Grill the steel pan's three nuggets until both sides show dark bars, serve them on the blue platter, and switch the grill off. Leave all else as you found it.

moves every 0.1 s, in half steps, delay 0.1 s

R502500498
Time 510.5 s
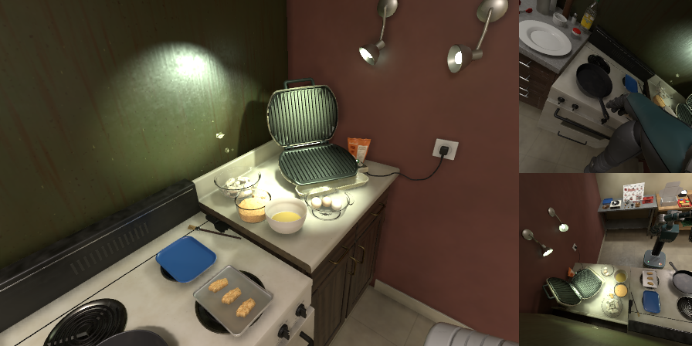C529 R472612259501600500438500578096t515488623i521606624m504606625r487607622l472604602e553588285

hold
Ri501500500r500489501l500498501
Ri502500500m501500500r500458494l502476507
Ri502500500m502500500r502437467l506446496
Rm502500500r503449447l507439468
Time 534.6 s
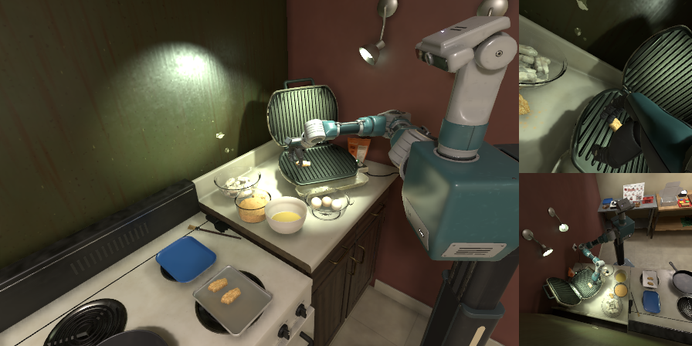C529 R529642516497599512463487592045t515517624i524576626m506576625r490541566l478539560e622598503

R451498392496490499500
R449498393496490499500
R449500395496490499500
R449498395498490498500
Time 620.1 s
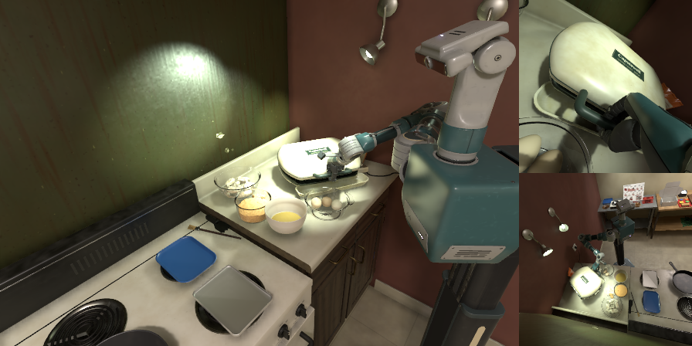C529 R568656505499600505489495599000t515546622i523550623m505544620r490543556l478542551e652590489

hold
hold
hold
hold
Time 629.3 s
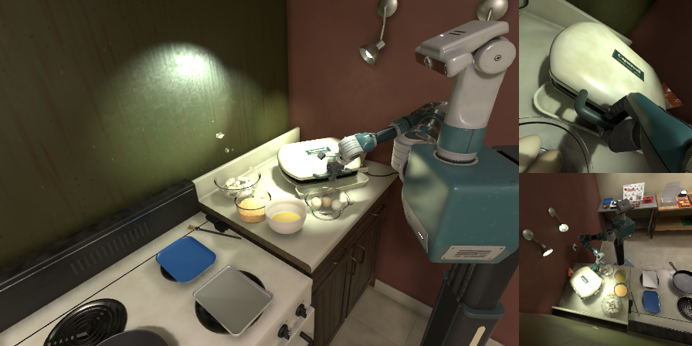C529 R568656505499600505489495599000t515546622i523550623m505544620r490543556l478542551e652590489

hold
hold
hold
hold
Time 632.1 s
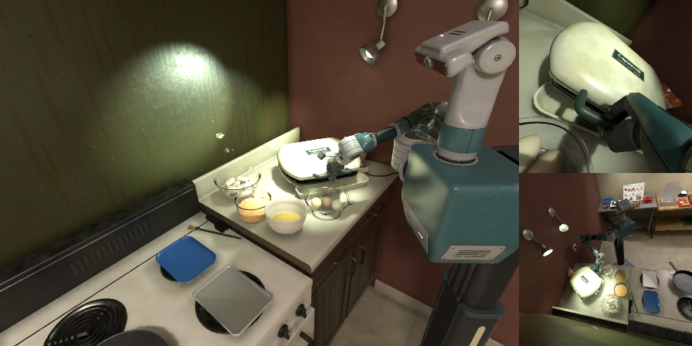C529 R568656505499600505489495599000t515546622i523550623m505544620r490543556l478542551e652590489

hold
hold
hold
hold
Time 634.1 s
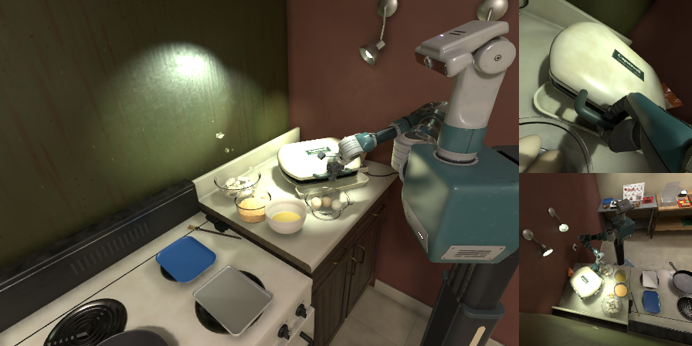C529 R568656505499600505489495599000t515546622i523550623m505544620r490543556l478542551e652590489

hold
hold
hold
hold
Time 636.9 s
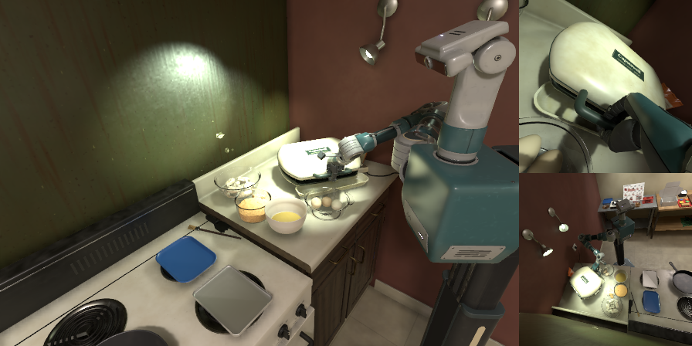C529 R568656505499600505489495599000t515546622i523550623m505544620r490543556l478542551e652590489

hold
hold
hold
hold
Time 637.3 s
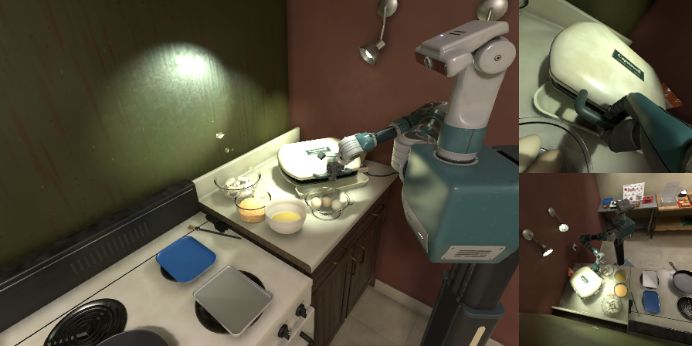C529 R568656505499600505489495599000t515546622i523550623m505544620r490543556l478542551e652590489

hold
hold
hold
hold
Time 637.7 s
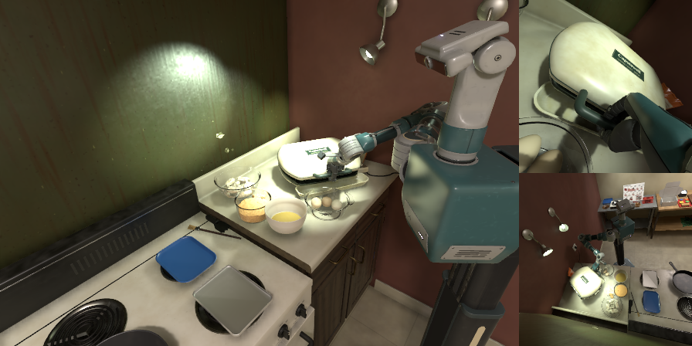C529 R568656505499600505489495599000t515546622i523550623m505544620r490543556l478542551e652590489

hold
hold
hold
hold
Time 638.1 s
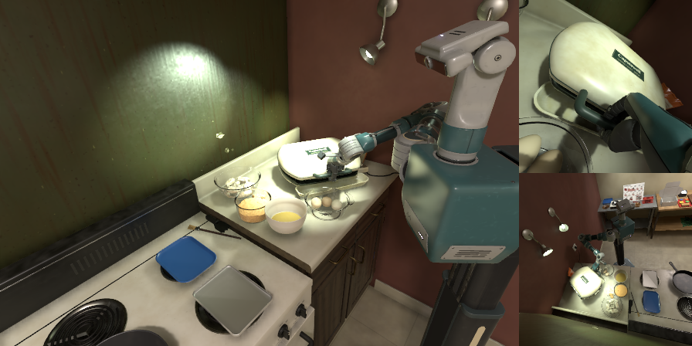C529 R568656505499600505489495599000t515546622i523550623m505544620r490543556l478542551e652590489

hold
hold
hold
hold
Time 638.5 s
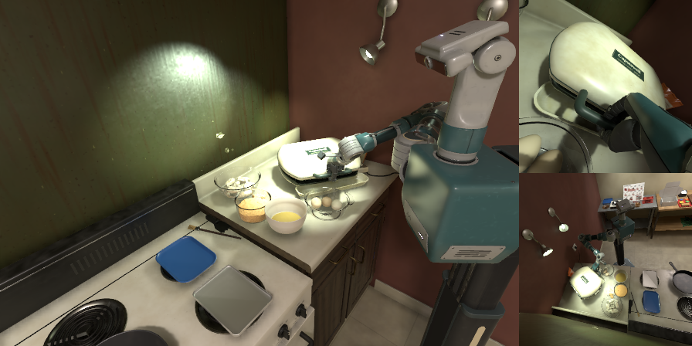C529 R568656505499600505489495599000t515546622i523550623m505544620r490543556l478542551e652590489

hold
hold
hold
hold
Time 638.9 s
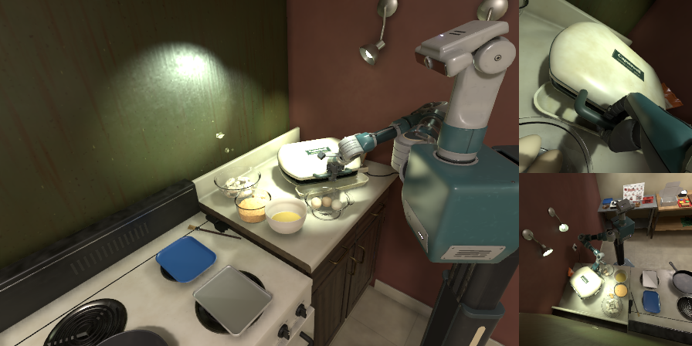C529 R568656505499600505489495599000t515546622i523550623m505544620r490543556l478542551e652590489

hold
hold
hold
Ri494476485
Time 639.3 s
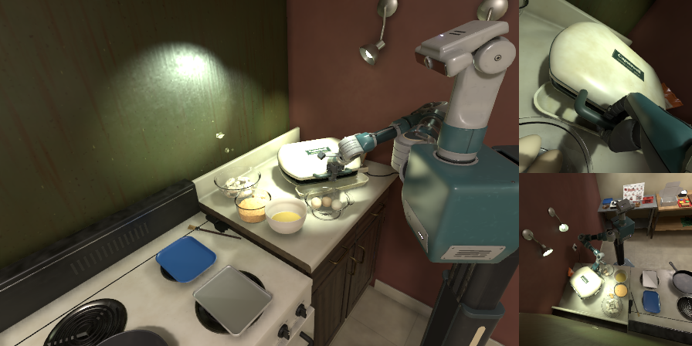C529 R568656505499600505489495599000t515546622i523550623m505544620r490543556l478542551e652590489

hold
hold
hold
hold
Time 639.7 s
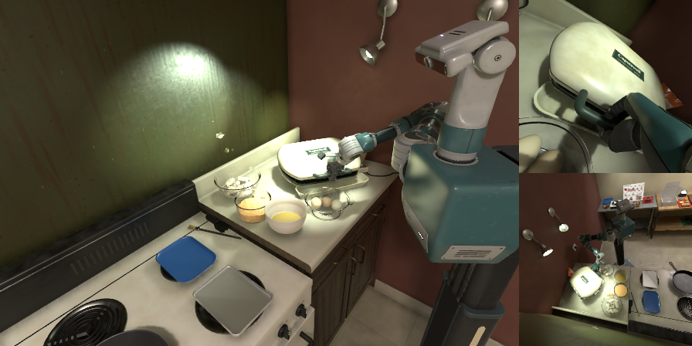C529 R568656505499600505489495599000t515546622i523550623m505544620r490543556l478542551e652590489

hold
hold
hold
hold
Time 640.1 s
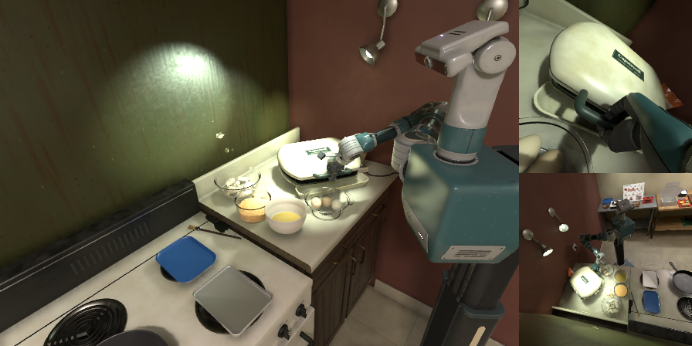C529 R568656505499600505489495599000t515546622i523550623m505544620r490543556l478542551e652590489

hold
hold
hold
hold
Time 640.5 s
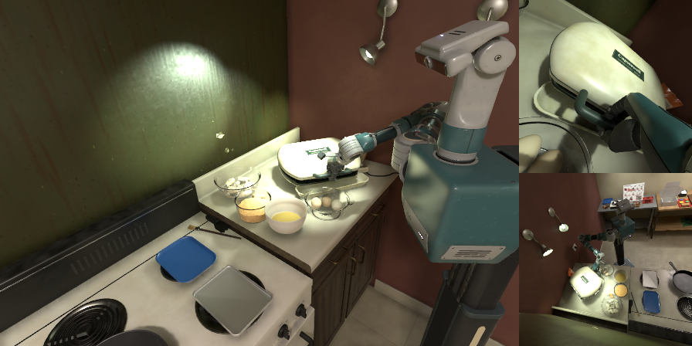C529 R568656505499600505489495599000t515546622i523550623m505544620r490543556l478542551e652590489

hold
hold
hold
hold
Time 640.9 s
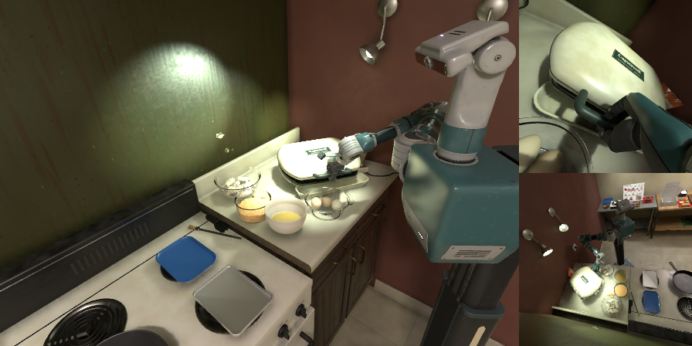C529 R568656505499600505489495599000t515546622i523550623m505544620r490543556l478542551e652590489

hold
hold
hold
hold
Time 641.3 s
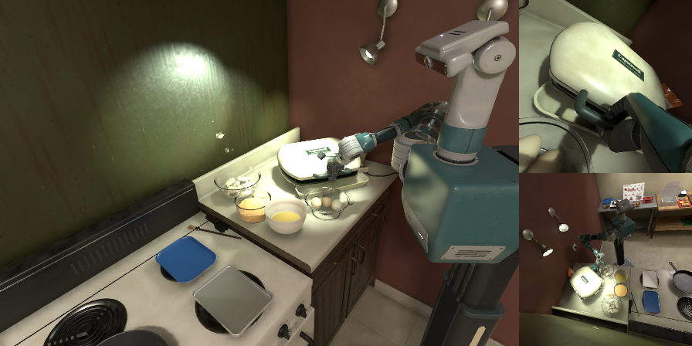C529 R568656505499600505489495599000t515546622i523550623m505544620r490543556l478542551e652590489

hold
hold
hold
hold
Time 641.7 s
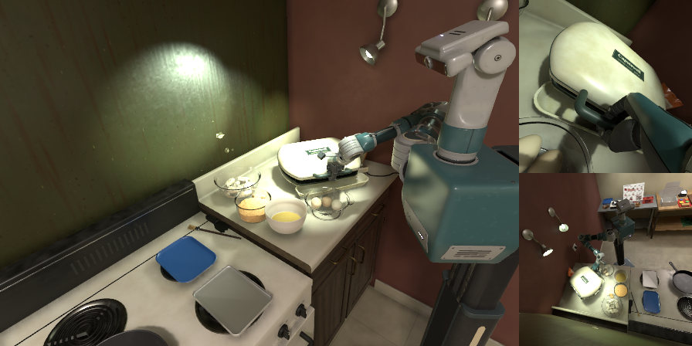C529 R568656505499600505489495599000t515546622i523550623m505544620r490543556l478542551e652590489

hold
hold
hold
hold
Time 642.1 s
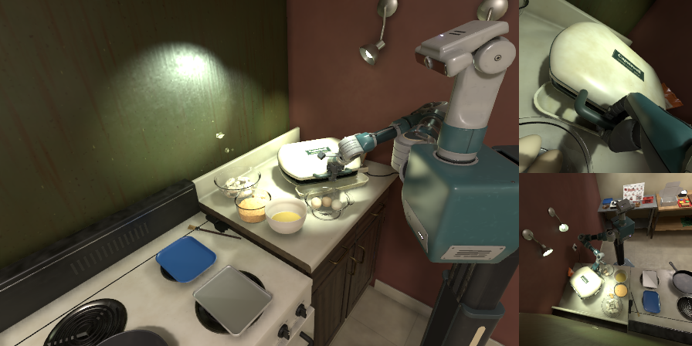C529 R568656505499600505489495599000t515546622i523550623m505544620r490543556l478542551e652590489

hold
hold
hold
hold
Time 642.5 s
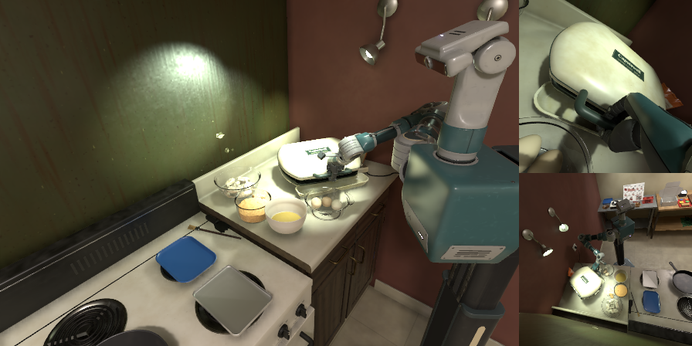C529 R568656505499600505489495599000t515546622i523550623m505544620r490543556l478542551e652590489

hold
hold
hold
hold
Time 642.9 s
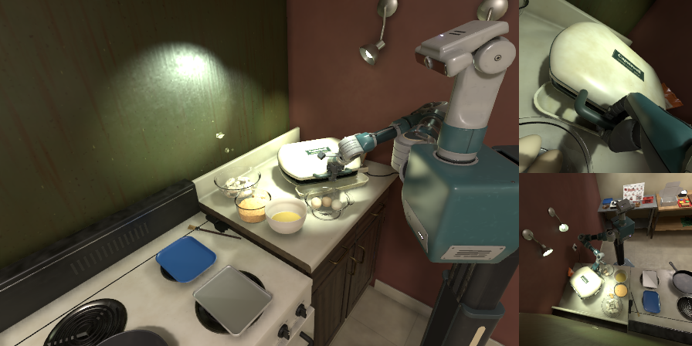C529 R568656505499600505489495599000t515546622i523550623m505544620r490543556l478542551e652590489

hold
hold
hold
hold
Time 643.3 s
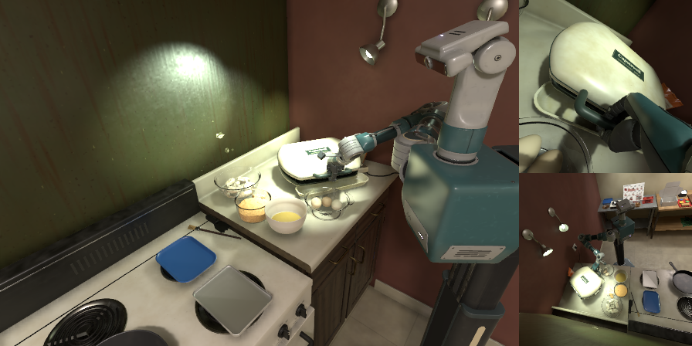C529 R568656505499600505489495599000t515546622i523550623m505544620r490543556l478542551e652590489

Ri494477485
hold
hold
Ri494477486
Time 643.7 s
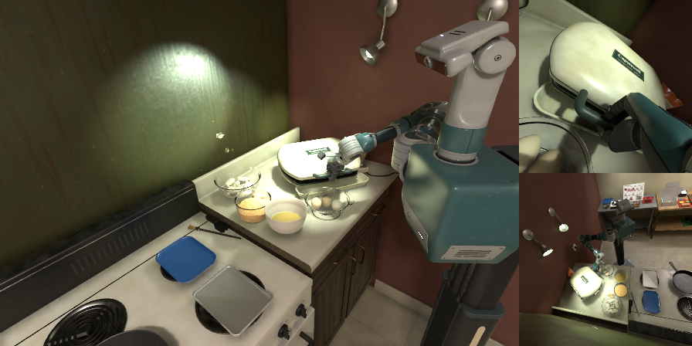C529 R568656505499600505489495599000t515546622i523550623m505544620r490543556l478542551e652590489

hold
hold
hold
hold
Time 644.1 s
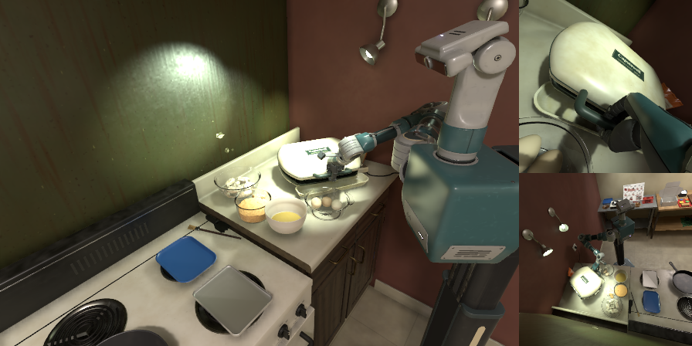C529 R568656505499600505489495599000t515546622i523550623m505544620r490543556l478542551e652590489

hold
hold
hold
hold
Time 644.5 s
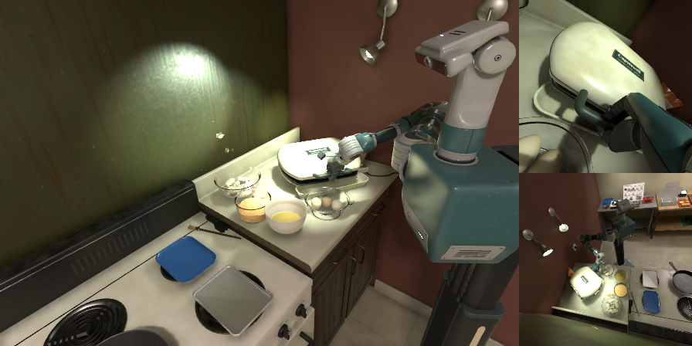C529 R568656505499600505489495599000t515546622i523550623m505544620r490543556l478542551e652590489

hold
hold
hold
hold
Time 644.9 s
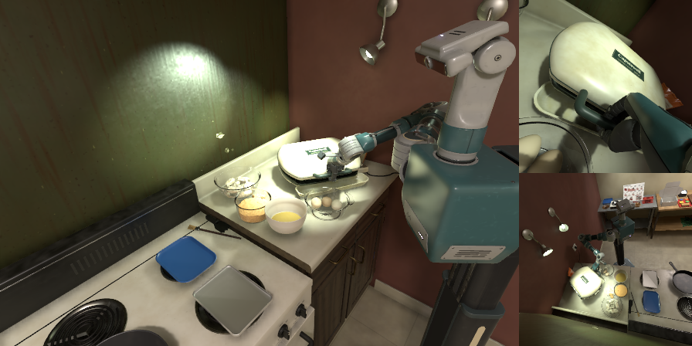C529 R568656505499600505489495599000t515546622i523550623m505544620r490543556l478542551e652590489

hold
hold
hold
hold
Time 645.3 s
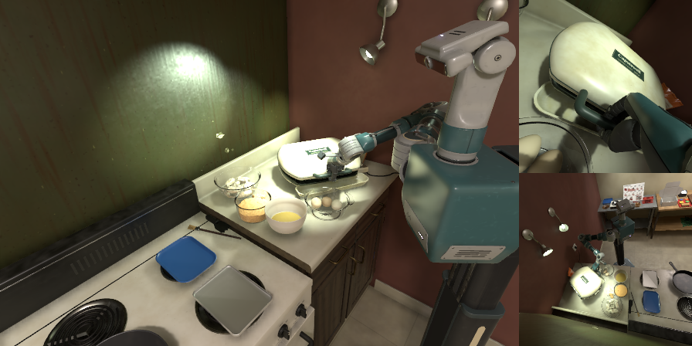C529 R568656505499600505489495599000t515546622i523550623m505544620r490543556l478542551e652590489

hold
hold
hold
hold
